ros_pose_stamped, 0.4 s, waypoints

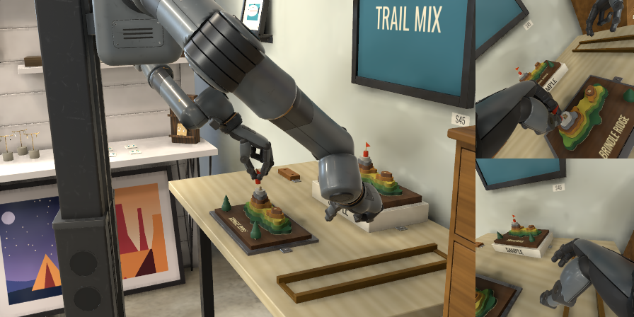R 461 -164 120, -16 65 -74, 97 24 0, 64, tips 17 6 124, 27 87 125, 6 87 125, -13 41 66. L 307 128 128, 1 -2 -100, -99 11 -1, 0, tips 17 -42 122, 24 -55 124, 6 -57 125, -14 -43 56. Base. Camera 111 -1261 566, 10 96 -27, 99 -11 -3
right_pose: {position: {x: 0.4613, y: -0.1642, z: 0.1201}, orientation: {x: -0.575, y: -0.735, z: -0.222, w: 0.284}}
right_gripper: {position: 0.0640}
right_thumb: {thumb_x: 0.0169, thumb_y: 0.0064, thumb_z: 0.1238}
right_index: {index_x: 0.0272, index_y: 0.0866, index_z: 0.1247}
right_middle: {middle_x: 0.0056, middle_y: 0.0872, middle_z: 0.1245}
right_ring: {ring_x: -0.0131, ring_y: 0.0406, ring_z: 0.0664}
left_pose: {position: {x: 0.3069, y: 0.1277, z: 0.1285}, orientation: {x: 0.668, y: -0.744, z: 0.012, w: 0.005}}
left_gripper: {position: 0.0000}
left_thumb: {thumb_x: 0.0174, thumb_y: -0.0419, thumb_z: 0.1223}
left_index: {index_x: 0.0243, index_y: -0.0553, index_z: 0.1238}
left_middle: {middle_x: 0.0056, middle_y: -0.0572, middle_z: 0.1245}
left_ring: {ring_x: -0.0136, ring_y: -0.0429, ring_z: 0.0562}
base: {forward: 0.0000, left: 0.0000, turn_left: 0.000}

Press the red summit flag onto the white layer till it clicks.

right_pose: {position: {x: 0.4612, y: -0.1643, z: 0.1202}, orientation: {x: -0.574, y: -0.735, z: -0.223, w: 0.283}}
right_gripper: {position: 0.0639}
right_thumb: {thumb_x: 0.0168, thumb_y: 0.0066, thumb_z: 0.1238}
right_index: {index_x: 0.0276, index_y: 0.0864, index_z: 0.1248}
right_middle: {middle_x: 0.0056, middle_y: 0.0875, middle_z: 0.1245}
right_ring: {ring_x: -0.0134, ring_y: 0.0407, ring_z: 0.0659}
left_pose: {position: {x: 0.3130, y: 0.1175, z: 0.1262}, orientation: {x: 0.606, y: -0.795, z: 0.013, w: 0.012}}
left_thumb: {thumb_x: 0.0184, thumb_y: -0.0517, thumb_z: 0.1189}
left_index: {index_x: 0.0236, index_y: -0.0506, index_z: 0.1212}
left_middle: {middle_x: 0.0056, middle_y: -0.0491, middle_z: 0.1204}
left_ring: {ring_x: -0.0134, ring_y: -0.0425, ring_z: 0.0565}
